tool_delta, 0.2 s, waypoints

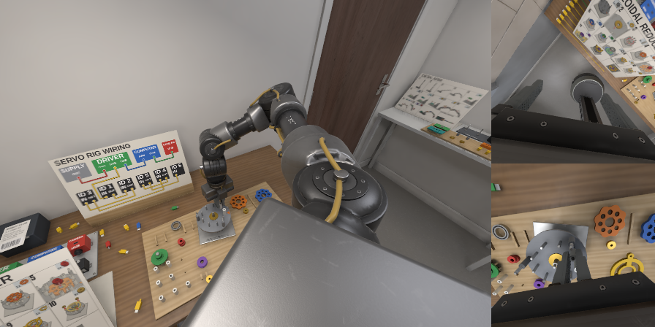R -103 645 478, 0 100 0, 83 0 56, 12. L -588 312 -159, 0 100 0, 50 0 87, 110. Base. Head -60 42. Camera 757, 0 67 74, 100 0 0

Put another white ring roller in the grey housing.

R499499505500500500496 L500499500 B500500500
